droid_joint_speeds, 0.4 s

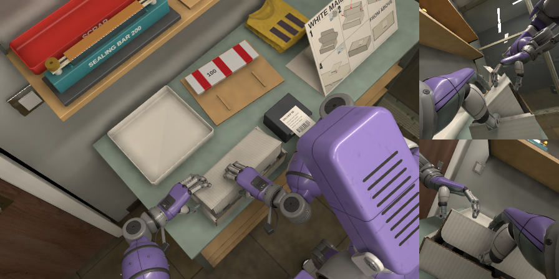R joints 87 20 -106 127 -9 -102 107, 424 44 111, 48 14 -87, 87 0 48, 55, tips 15 12 124, 21 81 126, 4 82 125, -12 80 121. L joints 78 52 -76 73 -20 67 91, 468 139 110, -19 -67 -71, -23 74 -63, 61, tips 16 -9 122, 21 -85 125, 4 -85 125, -12 -85 122. Torso joints 456. Base. Camera 184 260 1199, 34 -22 -92, -69 -72 -8

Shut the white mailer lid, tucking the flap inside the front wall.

[0.01, -0.02, -0.05, -0.01, -0.02, -0.02, 0.04, 0.59, 0.001, 0.007, 0.000, 0.000, -0.010, 0.000, 0.000, -0.009, 0.000, 0.000, 0.003, 0.000, 0.00, 0.00, 0.00, 0.00, 0.00, 0.00, 0.00, 0.24, 0.000, 0.000, 0.000, 0.000, 0.000, 0.000, 0.000, 0.000, 0.000, 0.000, 0.000, 0.000, 0.001, 0.000, 0.000, 0.000]
